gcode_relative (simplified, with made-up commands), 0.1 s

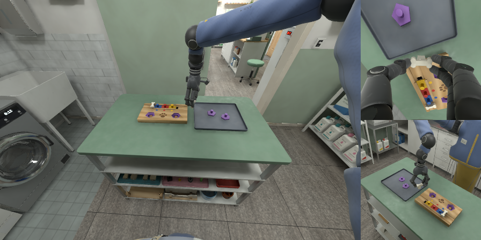R 816 -39 115, 0 0 -100, -92 38 0, 46, tips 0 -34 177, 15 34 178, -15 33 178. Base. Camera 141 1 557, 74 4 -67, 6 -100 0

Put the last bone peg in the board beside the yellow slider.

G91 G1 X7.9 Y22.1 Z-0.9 A-0.4 B-0.1 C4.7 S31.0
